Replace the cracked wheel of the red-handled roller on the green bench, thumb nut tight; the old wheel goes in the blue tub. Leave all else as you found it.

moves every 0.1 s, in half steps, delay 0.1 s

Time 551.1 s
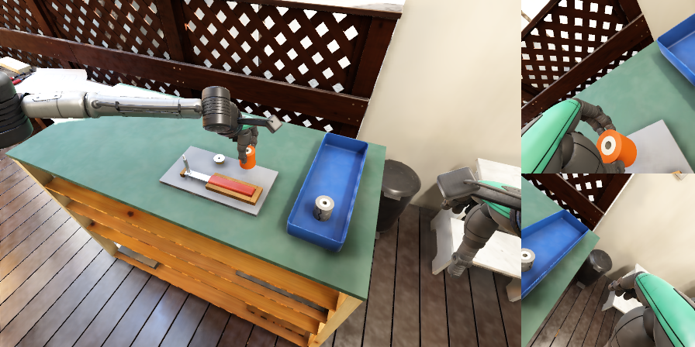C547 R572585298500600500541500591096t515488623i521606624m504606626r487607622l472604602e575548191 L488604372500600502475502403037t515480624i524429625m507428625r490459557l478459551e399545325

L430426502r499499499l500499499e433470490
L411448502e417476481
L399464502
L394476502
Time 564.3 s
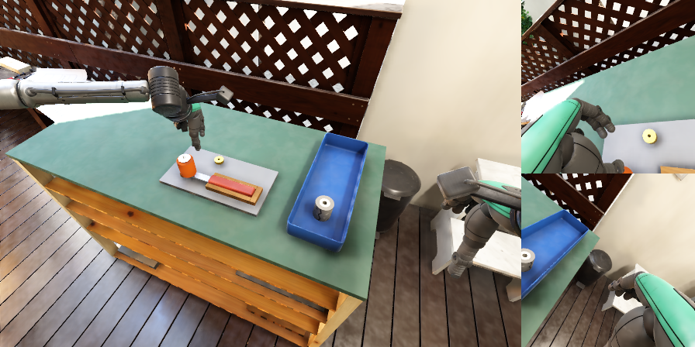C547 R572585298500600500541500591096t515488623i521606624m504606626r487607622l472604602e574548192 L461603379500600500519500402038t515479624i523426626m506427625r490460566l479461559e389544323

L536530523500464500500
L522546513500464500500
L511558507500464500500
L503554503502470499500
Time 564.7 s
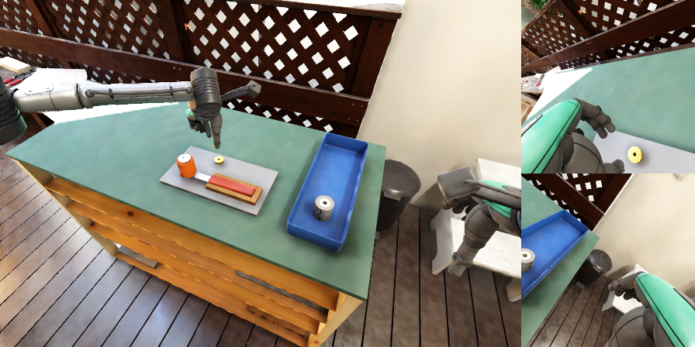C547 R572585298500600500541500591096t515488623i521606624m504606626r487607622l472604602e574548191 L467610384500600499544499410038t515479624i523426626m506427625r490460566l479461559e403549325

L500538500503480501500
L500518500500490500500
L499506498500496500500
hold
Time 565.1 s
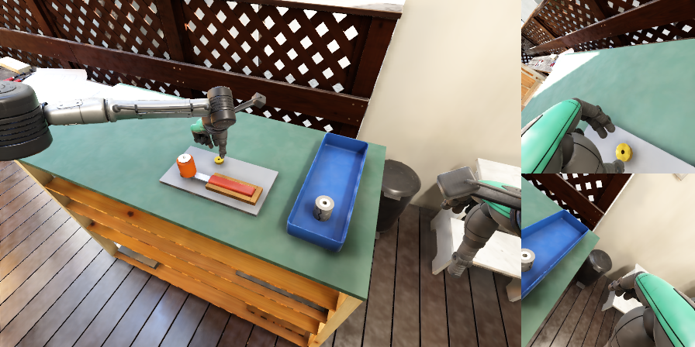C547 R572585298500600500541500591096t515488623i521606624m504606626r487607622l472604602e574548191 L468617384500600500556500417038t515479624i523426626m506427625r490460566l479461559e407552325

hold
L499516498e503498501
L499530496
L499536498
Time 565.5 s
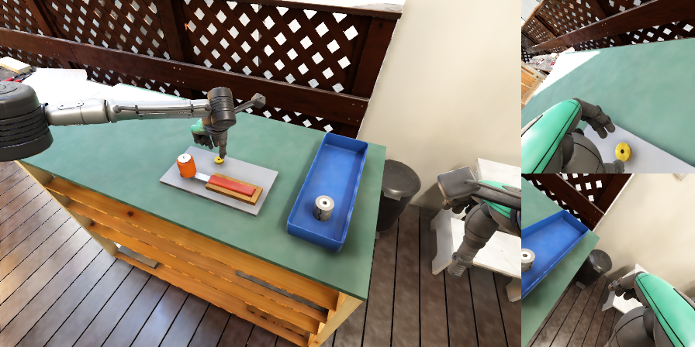C547 R572585298500600500541500591096t515488623i521606624m504606626r487607622l472604602e575549192 L468620384500600500556500417038t515479624i523426626m506427625r490460566l479461559e407552325

L499532498
L499526498
L497518499
L498510501
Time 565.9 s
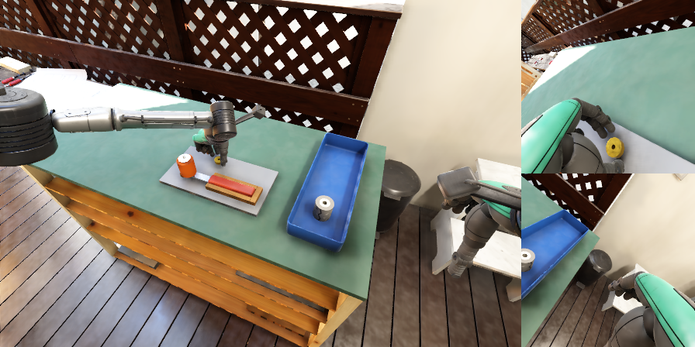C547 R572585298500600500541500591096t515488623i521606624m504606626r487607622l472604602e575549191 L467626383500600500556500417038t515479624i523426626m506427625r490460566l479461559e408554324

hold
hold
Lt500497500i500504500m500503500
Lt500495500i500506500m500505500
